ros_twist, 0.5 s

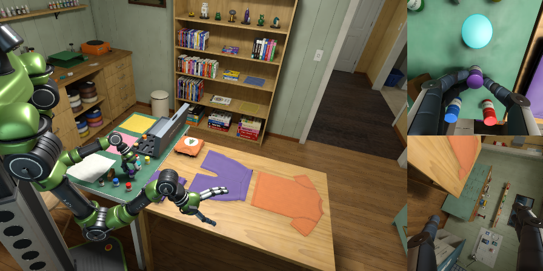R 624 -416 1120, 91 -27 -31, 38 25 89, 126, tips 0 -75 146, 12 74 147, -12 74 147. L 383 189 848, 0 0 -100, 71 -70 0, 22, tips 0 21 146, 12 -19 147, -12 -17 147. Base. Camera 274 -916 1895, 38 72 -58, 90 -43 6

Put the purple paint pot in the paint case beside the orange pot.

right_twist: {linear: {x: 0.000, y: 0.000, z: 0.000}, angular: {x: 0.00, y: 0.00, z: 0.00}}
right_gripper: {position: 0.126}
right_thumb: {thumb_x: 0.000, thumb_y: 0.000, thumb_z: 0.000}
right_index: {index_x: 0.000, index_y: 0.000, index_z: 0.000}
right_middle: {middle_x: 0.000, middle_y: 0.000, middle_z: 0.000}
left_twist: {linear: {x: 0.000, y: 0.000, z: 0.000}, angular: {x: 0.00, y: 0.00, z: 0.00}}
left_gripper: {position: 0.005}
left_thumb: {thumb_x: 0.000, thumb_y: -0.010, thumb_z: -0.002}
left_index: {index_x: 0.000, index_y: 0.009, index_z: -0.001}
left_middle: {middle_x: 0.000, middle_y: 0.007, middle_z: -0.003}
cmd_vel: {linear: {x: 0.000, y: 0.000}, angular: {z: 0.000}}
